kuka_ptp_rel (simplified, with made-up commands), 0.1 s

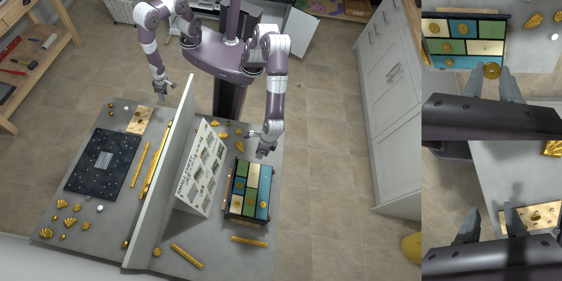R joints 12 28 48 111 -1 -7 64, 300 -237 150, 1 0 -100, 96 27 1, 43. L joints 32 31 23 81 1 46 66, 440 422 312, -1 -2 -100, -99 -15 1, 30. Torso joints 927. Base. Camera 971 444 1255, -44 -22 -87, -50 86 3

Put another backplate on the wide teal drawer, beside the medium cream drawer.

L: PTP_REL {A1 1.09, A2 3.64, A3 0.06, A4 -2.59, A5 0.01, A6 -1.19, A7 0.70}
L: GRIP(26.7)
